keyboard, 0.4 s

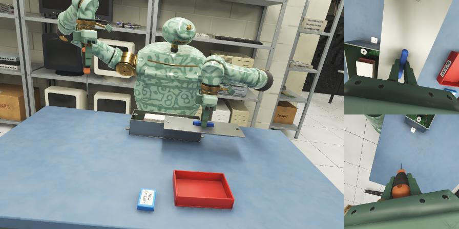R -317 189 951, 0 100 -1, 60 -1 -80, 31. L 162 348 837, 0 100 1, 0 1 -100, 14. Base. Camera 463, 4 36 93, 99 -12 0

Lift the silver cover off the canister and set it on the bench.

R> x31 L> d73 s60 x13
